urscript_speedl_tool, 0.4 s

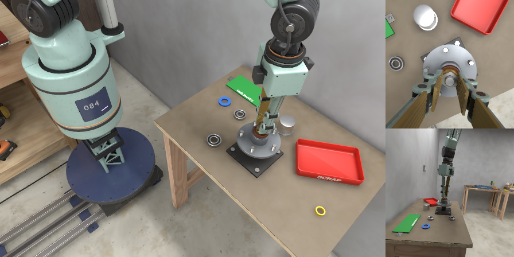R 210 640 537, 0 100 0, 11 0 -99, 29. Base. Camera 805, 0 78 63, 100 0 0

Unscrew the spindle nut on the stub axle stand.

speedl(in_tool([0.000, 0.000, -0.003, 0.01, 0.00, -1.54]), a=5)
rq_move(253)
set_base([0.000, 0.000, 0.000])
